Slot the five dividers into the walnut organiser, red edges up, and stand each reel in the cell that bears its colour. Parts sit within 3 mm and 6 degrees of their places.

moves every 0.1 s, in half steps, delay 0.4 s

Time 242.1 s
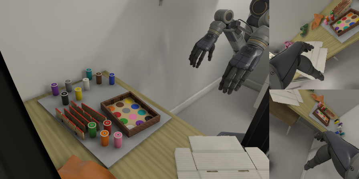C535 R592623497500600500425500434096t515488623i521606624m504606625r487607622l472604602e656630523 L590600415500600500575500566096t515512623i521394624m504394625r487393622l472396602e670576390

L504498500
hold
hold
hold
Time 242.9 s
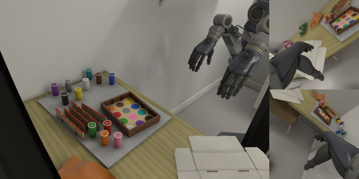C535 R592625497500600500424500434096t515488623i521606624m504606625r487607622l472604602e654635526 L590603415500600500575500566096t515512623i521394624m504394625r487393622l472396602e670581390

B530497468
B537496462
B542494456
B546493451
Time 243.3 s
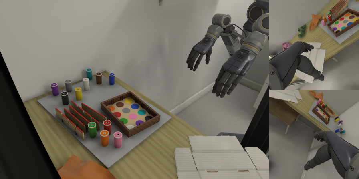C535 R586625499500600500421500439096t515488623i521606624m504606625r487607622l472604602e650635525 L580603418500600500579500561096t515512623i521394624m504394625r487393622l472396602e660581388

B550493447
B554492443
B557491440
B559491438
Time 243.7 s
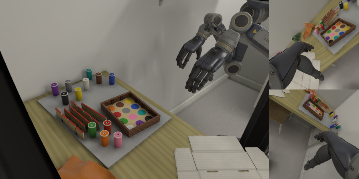C535 R572625505500600500413500451096t515488623i521606624m504606625r487607622l472604602e640635522 L554603425500600500587500550096t515512623i521394624m504394625r487393622l472396602e632581385

B559491438
B559491438
B557491439
B555492441
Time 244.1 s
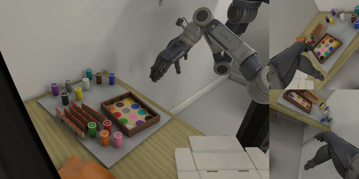C535 R557625515500600500406500465096t515488623i521606624m504606625r487607622l472604602e625635520 L526603439500600500594500535096t515512623i521394624m504394625r487393622l472396602e592581388

B552492444
B549493448
B545494453
B539495459
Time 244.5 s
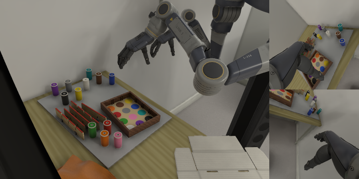C535 R540625531500600500401500486096t515488623i521606624m504606625r487607622l472604602e610635522 L495603463500600500599500514096t515512623i521394624m504394625r487393622l472396602e553581398

B533496465
B526497472
B520498479
B512498487
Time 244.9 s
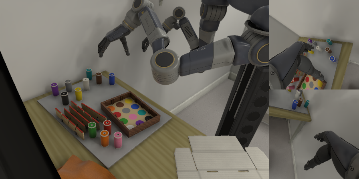C535 R531626544501600500400501500096t515488623i521606624m504606625r487607622l472604602e598635525 L476603483500600500600500501096t515512623i521394624m504394625r487393622l472396602e523581410

B505499495
hold
hold
hold
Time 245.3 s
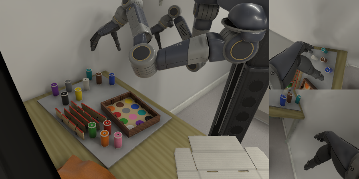C535 R528626549500600500400500505096t515488623i521606624m504606625r487607622l472604602e593635527 L470603492500600500600500495096t515512623i521394624m504394625r487393622l472396602e511581418

hold
R498500499
hold
hold
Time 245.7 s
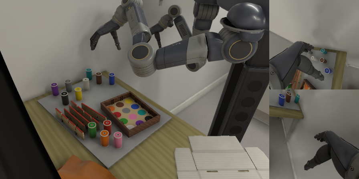C535 R529625549500600500400500505096t515488623i521606624m504606625r487607622l472604602e593635527 L471603491500600500600500495096t515512623i521394624m504394625r487393622l472396602e510581418

hold
hold
Li501500500r500507501l500501501
Li502500500m501500500r500533498l502518507
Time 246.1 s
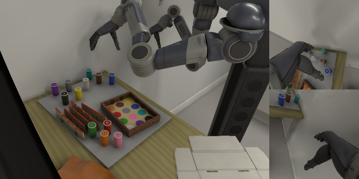C535 R528625549500600500400500505096t515488623i521606624m504606625r487607622l472604602e593635527 L470603491500600500600500495096t515512623i521394624m504394625r487393622l472396602e510581418

Lm502500500r502562474l505549500
Li502500500r502556453l507563474
Lr503532451l505545454
Lr502508471l503517458
Lr500501490l500501479
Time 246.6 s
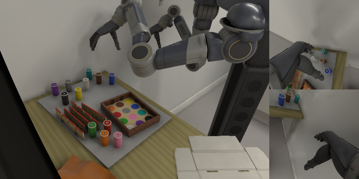C535 R528625549500600500400500505096t515488623i521606624m504606625r487607622l472604602e593635527 L470603491500600500600500495096t515512623i522395624m504394625r487414622l473406607e510581418

Ll501500496
L499500491500498500500t500493501i500510501m500508500r500499496l501500498
L494502478499494502500t500488501i500515501m500512500
L490506463498490504500t500488501i500514500m500512500l500499498
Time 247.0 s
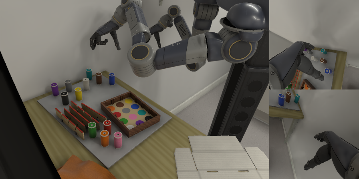C535 R528625549500600500400500505096t515488623i521606624m504606625r487607622l472604602e593635527 L470603491500600500600500495096t515512623i524395624m506394625r490460570l478461562e510581418

L484508452498486504500t500487500i500511500m500512500
L480510441498482504500t500487500i500512500m500512500
L476512429500480504500t500487500i500513500m500512500
L475514422499478506500t500487500i500512500m500512500e507510453
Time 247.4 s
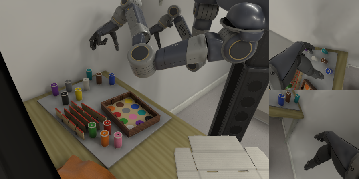C535 R528625549500600500400500505096t515488623i521606624m504606625r487607622l472604602e593635527 L469604487499600499600501499080t515502624i524409625m506405625r490460567l479461560e511582415

L474512419498476506500t500489500i500512500m500512500e507506453
L472512418498476506500t500490500i500512500m500512500e509508458
L473514421498476506500t500491500i500512500m500512500e512512462
L473514421498476506500t500491500i500506500m500512500e511508464
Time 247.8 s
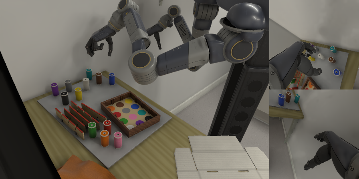C535 R528625549500600500400500505096t515488623i521606624m504606625r487607622l472604602e593635527 L464606475496600499599504512054t515489624i524421625m506417625r490460566l479461560e512585406

L473514421498476506500t500490500i500505500m500505500
L471514420497476507500t500496500i500502500m500505500
L473514421497476507500t500496500
L473514421498476506500t500497499i500503499m500503499r500500499
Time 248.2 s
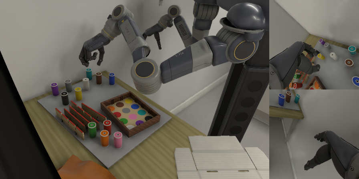C535 R528625549500600500400500505096t515488623i521606624m504606625r487607622l472604602e593635527 L457610455492600495594509532025t515475624i524437626m506434626r490460566l479461560e515587397

L471514420498476506500t500498500i500501500m500501500e512502472
L471514420498476506500i500499500e511500474
L472514423498476506500i500499500e510502478
L475520426498478506500i500499500
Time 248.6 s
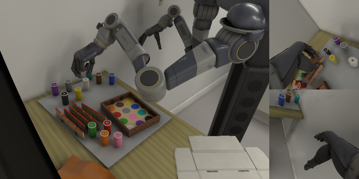C535 R528625549500600500400500505096t515488623i521606624m504606625r487607622l472604602e593635527 L450613437489599492586514549015t515469624i524439625m506439625r490460566l479461560e518590390

L477530431498480506500
L481542444498482506500
L487556460498486504500
L493562475
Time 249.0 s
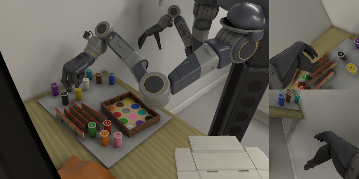C535 R528625549500600500400500505096t515488623i521606624m504606625r487607622l472604602e593635528 L444616422487599489577517562014t515468624i524439625m506439626r490460566l479461560e520590385

L497560488499498502500e510518502
L500548496
L502532501
L504518502
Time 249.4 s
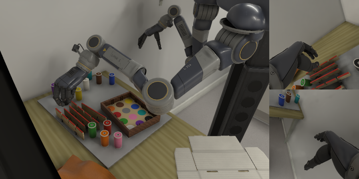C535 R528625549500600500400500505096t515488623i521606624m504606625r487607622l472604602e593635528 L440627411486598486569520570014t515468624i524439625m506439626r490460566l479461560e524596384

hold
hold
hold
hold
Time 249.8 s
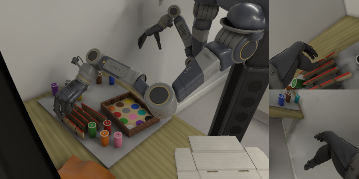C535 R528625549500600500400500505096t515488623i521606624m504606625r487607622l472604602e593635527 L439636410486598486568520570014t515468624i524439625m506439626r490460566l479461560e525598384

hold
L503496499
hold
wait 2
L503516499t500495500i500505500m500505500
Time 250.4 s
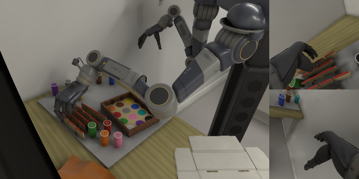C535 R528625549500600500400500505096t515488623i521606624m504606625r487607622l472604602e593635527 L440637410485598486568520570014t515468624i524439625m506439626r490460566l479461560e525598384

L503530499
L502524501t500495500i500505500m500506500
Lt500495500i500505500m500506500
L502502501t500496500i500505500m500506500
Lt500499500i500506500m500501499
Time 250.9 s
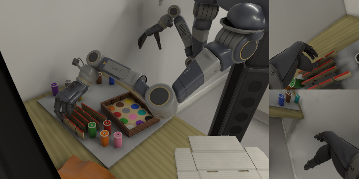C535 R528625549500600500400500505096t515488623i521606624m504606625r487607622l472604602e593635527 L440640410486598486568520570008t515465625i524442625m506442626r490460566l479461560e526600385

Lt501492497i499503498m500504497l500500499
L501498498502498496500t502484493i498506496m500507495r500500497l500500497
L501494498505498493500t502477490i497508495m500510495
L501486498507500494500t502479491r500500497l501500497
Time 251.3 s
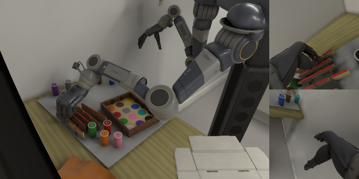C535 R528625549500600500400500505096t515488623i521606624m504606625r487607622l472604602e593635527 L440641410485598486568521570001t515463625i524446626m506446626r490460566l479461560e526600385

L501470498r500500497l501499498
L503450499503500499500t502481492m498510495l501499498e489476491
L510424502503500499500r500500497l500499498
L521412507503502499500
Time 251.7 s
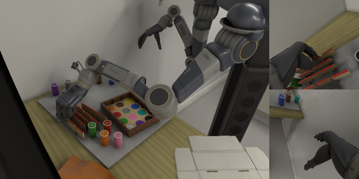C535 R528625549500600500400500505096t515488623i521606624m504606625r487607622l472604602e593635527 L440640410489599488568516571000t515460624i524446625m507447625r490460563l479461557e525599385

L552434520503504499500r500499497l500500498
L584466532503506499500e518510479
L602488537500506500500r500499498l500499498e526522481
L605498539500506500500e527528488
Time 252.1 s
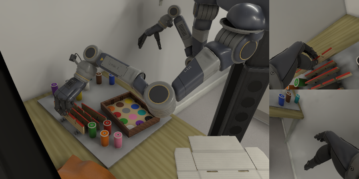C535 R528625549500600500400500505096t515488623i521606624m504606625r487607622l472604602e593635527 L441628410490599490569514571000t515460624i524446625m507447625r490460560l479460554e523594383

L604502541503508499500r499499498l500499498e527532494
L603502540503508499500e522530499
L601500544502506501500e498482484
L599500543502506501500e466406463
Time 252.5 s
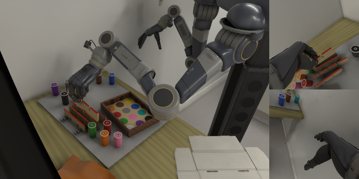C535 R528625549500600500400500505096t515488623i521606624m504606625r487607622l472604602e593635527 L462621418489599492572514568000t515460624i523446625m506447625r490459557l478459552e529598378

L601502539500508500500e447366471
L602506535501506498500e446372503
L589520530501504498500e457414523
L568536523501504498500e470454529
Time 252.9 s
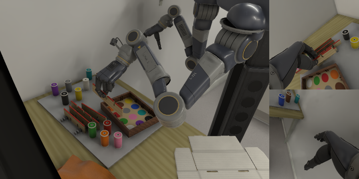C535 R528625549500600500400500505096t515488623i521606624m504606625r487607622l472604602e593635527 L480621426487599494575514564000t515460624i523446625m506447625r490458556l478458551e528592374

L538540514e481474524
L513532506e487476516
L503520499e494484508
L503506499
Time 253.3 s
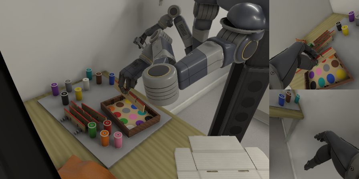C535 R528625549500600500400500505096t515488623i521606624m504606625r487607622l472604602e593635527 L502625434486599495578514560000t515460624i523446625m506447625r490458556l478458551e519573377

hold
hold
L500500500498502499500e497488503
L500500500497504497500e496482509
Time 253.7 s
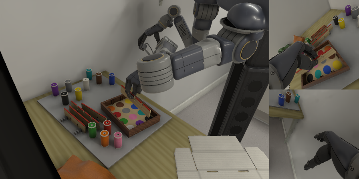C535 R528625549500600500400500505096t515488623i521606624m504606625r487607622l472604602e593635527 L503630435487599495579513560000t515460624i523446625m506447625r490458556l478458551e517570379

L502500501495504496500e493478510
L502502501494504498500e492478509
L502506501498502499500e493480510
L502512501e496488509
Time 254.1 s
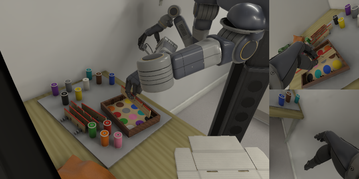C535 R528625549500600500400500505096t515488623i521606624m504606625r487607622l472604602e593635527 L503630435487599494579514559000t515460624i523446625m506447625r490458556l478458551e516568380

L503514499e496488509
L503514497e497490507
L503508499e498496504
L503504499
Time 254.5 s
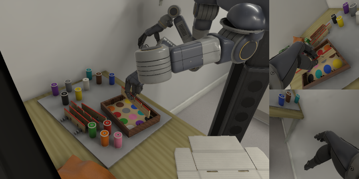C535 R528625549500600500400500505096t515488623i521606624m504606625r487607622l472604602e593635528 L503631435489599492581513557000t515460624i523446625m506447625r490458556l478458551e515564382

L503502499
L503502499496500498500
L500506500495500496500
L499506502495500496500
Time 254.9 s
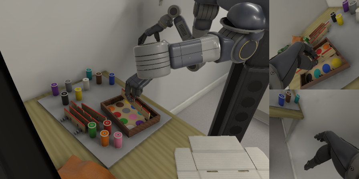C535 R528625549500600500400500505096t515488623i521606624m504606625r487607622l472604602e593635527 L503634435489599492581513557000t515460624i523446625m506447625r490458556l478458551e515563383

L501504503496500498500
L502500501
hold
hold
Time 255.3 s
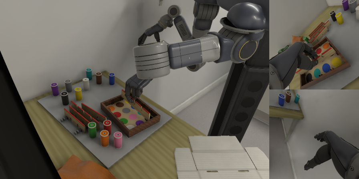C535 R528625549500600500400500505096t515488623i521606624m504606625r487607622l472604602e593635527 L503635435491599490581513557000t515460624i523446625m506447625r490458556l478458551e514563384

hold
hold
L501506498503500493500
L499512497507500488500
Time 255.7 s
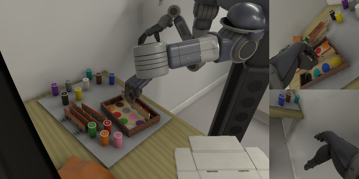C535 R528625549500600500400500505096t515488623i521606624m504606625r487607622l472604602e593635527 L503635435491599489581513557000t515460624i523446625m506447625r490458556l478458551e514564385

L501516498
L502516501
L502512501
L503510499
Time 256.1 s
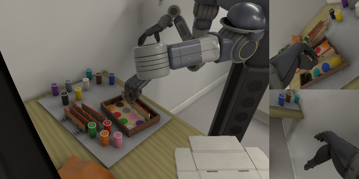C535 R528625549500600500400500505096t515488623i521606624m504606625r487607622l472604602e593635527 L503637434497600492582507557000t515460624i523446625m506447625r490458556l478458551e515564382

hold
Lt501481492i499508497r500499500
hold
hold
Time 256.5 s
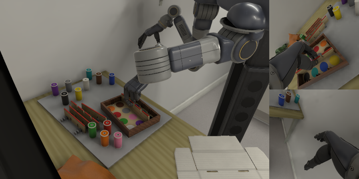C535 R528625549500600500400500505096t515488623i521606624m504606625r487607622l472604602e593635527 L503640435497600492582507557000t515460624i523446625m506447625r490458556l478458551e515566382

L502502501t501490497i499504499m499505498
Lt499500500i499500500m500501500r500501500
Lt500502500i499499500m500499500
L503496499t500502500i500497500m500497500e498490499
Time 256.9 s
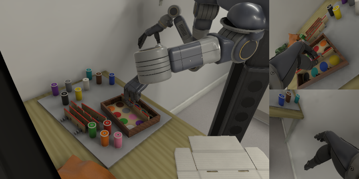C535 R528625549500600500400500505096t515488623i521606624m504606625r487607622l472604602e593635527 L503640435497600492582507557000t515460624i525446625m506447625r490457556l478458551e515566382

L503476499t500503500i500496500m500496500e499478497
L498452499499498502500t500505500i500495500m500494500r500501502l500501501
L478436490498492506500t500504500m500495500r500501506l501502505e502448494
L455434478497490507500l500501504e508426492
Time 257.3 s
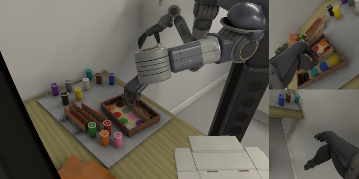C535 R528625549500600500400500505096t515488623i521606624m504606625r487607622l472604602e593635527 L503640435497600492582507557003t515463624i524445625m506445625r490458556l478458551e515565383

L428458469497490507500i500499500l500501503e513444486
L409484463497490507500i500499500r500500502l500501504e514476478
L401498457497490507500r500500502l501501504e511492485
Re501500503 L401500457497490507500r500500502e507496490
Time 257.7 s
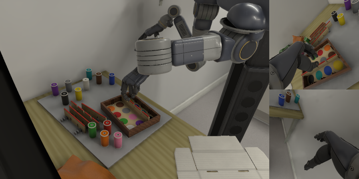C535 R528625549500600500400500505096t515488623i521606624m504606625r487607622l472604602e593635527 L498628432494599491579511561012t515467624i524440625m506439625r490459561l478460555e516554381

L401500457498490510500t500501500r500500502e502510494
L406506460498490510500r500500502l500500501e498522499
Re499500497 L428532469497492507500r500500502
L454554480
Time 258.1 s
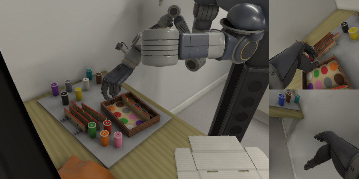C535 R528625549500600500400500505096t515488623i521606624m504606625r487607622l472604602e593635528 L476626424490599488573516566013t515467624i524439625m506439625r490459564l479461559e518550378

L480552491
L496536498
L503516503
L504506502
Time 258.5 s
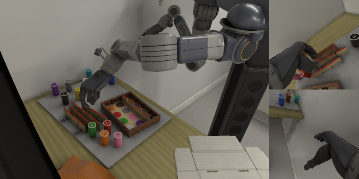C535 R528625549500600500400500505096t515488623i521606624m504606625r487607622l472604602e593635527 L459634416487598485568520570014t515468624i524439625m506439625r490459566l478461560e517556379

hold
hold
L503514499t500497500i500504500m500504500
L504526500t500496500m500505500
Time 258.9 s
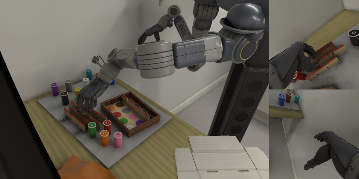C535 R528625549500600500400500505096t515488623i521606624m504606625r487607622l472604602e593635527 L459637416486598485568520570014t515468624i524439625m506439625r490459566l478461560e516560379

L504522502i500505500m500505500
L502508501t500496500i500505500m500505500
Lt500497500i500505500m500505500
Lt500497500i500505500m500505500
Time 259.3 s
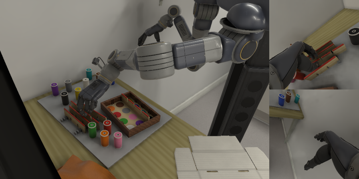C535 R528625549500600500400500505096t515488623i521606624m504606625r487607622l472604602e593635527 L459641416486598485568520570008t515465624i524442625m506443625r490459566l478461560e516562380

Lt500499500i499501500m500501500
L501500498503500497500t501492497i498503498m500504497r500500499l501500499
L501496498507500494500t502484493i498507496m499507495r500500497l501500497
L501488498507500494500t502479491i498509495m499509494
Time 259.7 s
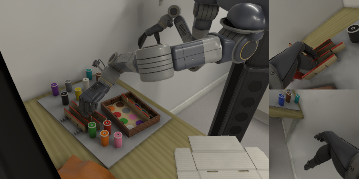C535 R528625549500600500400500505096t515488623i521606624m504606625r487607622l472604602e593635527 L459641416486598485568521570002t515463624i524446626m506447626r490459566l478461560e516563380

L503472499t502481492i498509496r500500497e503480493
L503454499503500499500t502482493r500500497l501499497e506468492
Re500500504 L506428501503500499500i498509497e507458488
L517414501501500498500r500500497e514450482
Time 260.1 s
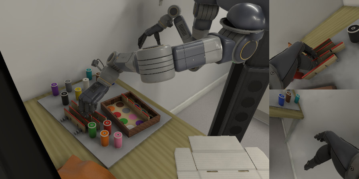C535 R528625549500600500400500505096t515488623i521606624m504606625r487607622l472604602e593635527 L459641416489599489569516571000t515461623i524447625m506447625r490460563l479461557e517562378

L548432505501504498500r500500497l500500498e518456479
L579462508499508497500e520472474
Re499500502 L599482508497510497500r500499497l500500498e519482476
L603494508497512497500e517488481
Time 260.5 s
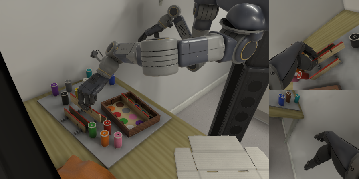C535 R528625549500600500400500505096t515488623i521606624m504606625r487607622l472604602e593635528 L460626416490599490569514571000t515461623i524447625m506447624r490460560l479460554e519553375

L604500510499512497500e513494484
L600504510499510497500m499509496r499499499l500499499e506498492
L584522508497508497500e496512500
L560540506499506497500e489526510
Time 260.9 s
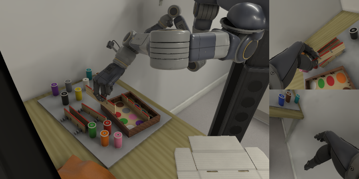C535 R528625549500600500400500505096t515488623i521606624m504606625r487607622l472604602e593635527 L480621418491599490575513565000t515461623i524447625m506447624r490459557l479460552e523548370

L531540505r500498499l500499499
L511530500
L503516499498500499500
L502504501
